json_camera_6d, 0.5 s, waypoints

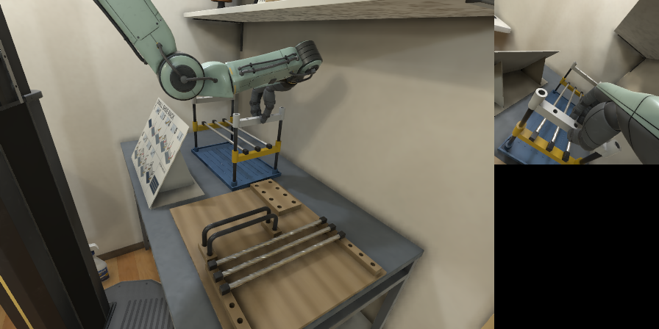R 47 -171 877, -15 80 58, -52 -56 64, 15, tips 19 39 148, 30 72 150, 8 73 150, -13 52 67. Base. Camera 524, 5 -88 -46
{"arm": {"position": [0.047, -0.171, 0.877], "rotation": [-0.839, 0.210, -0.501, -0.524, -0.559, 0.642], "gripper": 0.015, "thumb": [0.019, 0.039, 0.148], "index": [0.030, 0.072, 0.150], "middle": [0.008, 0.073, 0.150], "ring": [-0.013, 0.052, 0.067]}, "base": [0.000, 0.000, 0.000]}

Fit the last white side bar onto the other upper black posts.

{"arm": {"position": [0.047, -0.167, 0.879], "rotation": [-0.840, 0.211, -0.500, -0.523, -0.563, 0.640], "gripper": 0.018, "thumb": [0.019, 0.037, 0.149], "index": [0.031, 0.074, 0.150], "middle": [0.008, 0.075, 0.150], "ring": [-0.013, 0.052, 0.067]}, "base": [0.000, 0.000, 0.000]}
